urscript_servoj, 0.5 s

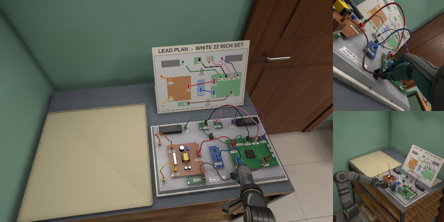R joints 82 -34 88 130 36 -1 -4, 507 38 888, 33 -21 -92, 91 -17 37, 0, tips 13 35 106, 14 46 106, 5 38 53. Torso joints 424. Base. Camera 305 331 1601, 58 -7 -81, -12 -99 0
servoj([1.4328, -0.5912, 1.5423, 2.2686, 0.6299, -0.0094, -0.0692])
rq_move(255)
set_thumb([0.013, 0.035, 0.106])
set_index([0.014, 0.046, 0.106])
set_middle([0.005, 0.038, 0.053])
set_torso([0.424])
set_base([0.000, 0.000, 0.0000])

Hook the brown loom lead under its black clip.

servoj([1.4346, -0.5928, 1.5389, 2.2618, 0.6290, -0.0013, -0.0698])
set_thumb([0.013, 0.045, 0.103])
set_index([0.015, 0.035, 0.102])
set_middle([0.005, 0.037, 0.056])
